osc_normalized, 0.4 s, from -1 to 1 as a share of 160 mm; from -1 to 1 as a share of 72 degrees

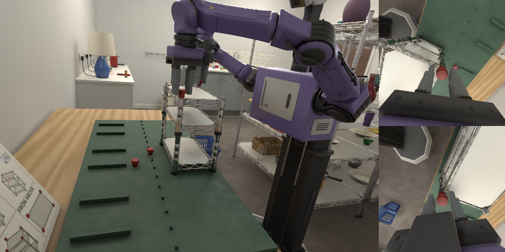R 433 -129 291, 0 0 -100, 88 47 0, 34. L 594 95 291, 0 0 -100, 99 17 0, 34. Base. Camera 838 724 407, -39 -87 -32, -92 37 10

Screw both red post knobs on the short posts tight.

[0.000, 0.000, 0.000, 0.000, 0.001, 0.651, 0.27, 0.001, -0.001, -0.003, 0.001, 0.000, 0.626, 0.27, 0.000, 0.000, 0.000]
